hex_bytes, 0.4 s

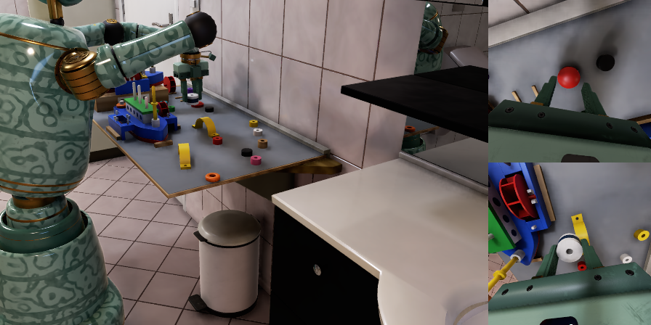R -171 436 1535, 1 100 1, 84 -1 55, 43. L -185 502 1834, 13 99 1, 5 0 -100, 49. Base. Camera 1331, 1 40 91, 100 -2 0

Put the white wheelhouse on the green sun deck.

95241166D7FD7F981CA258008008008008008008E6800800800
